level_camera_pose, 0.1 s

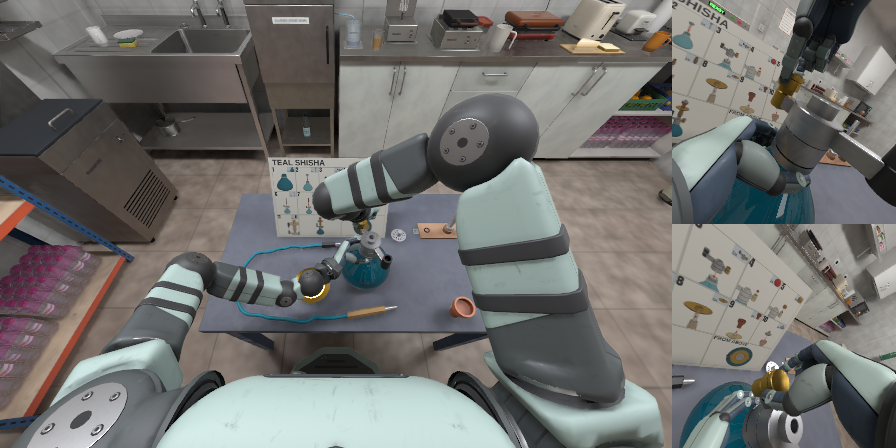R 75 524 376, 0 100 1, 66 0 75, 15, tips 14 20 104, 13 58 105, 5 37 53, -8 36 47. L 99 612 325, 97 22 8, 8 0 -100, 50, tips 13 -11 104, 17 -71 106, 4 -76 105, -10 -85 102. Base. Head 0 55. Camera 1459, 0 82 57, 100 0 0
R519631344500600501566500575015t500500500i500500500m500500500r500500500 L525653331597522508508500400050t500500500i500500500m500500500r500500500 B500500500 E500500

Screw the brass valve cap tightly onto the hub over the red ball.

R519631344500600500586500552000t499517495i503481494 L525653331597522509509500400035t498474494i501516498m500510499r500505501
